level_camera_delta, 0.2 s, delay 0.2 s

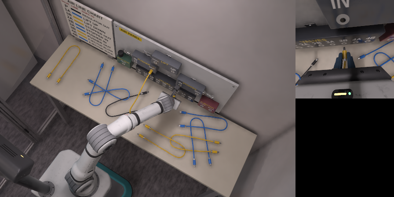R 198 1558 655, 29 82 49, 86 0 -50, 13. Base. Camera 2536, 4 92 39, 100 -4 0

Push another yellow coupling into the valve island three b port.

R505499509500499500487 B500500500
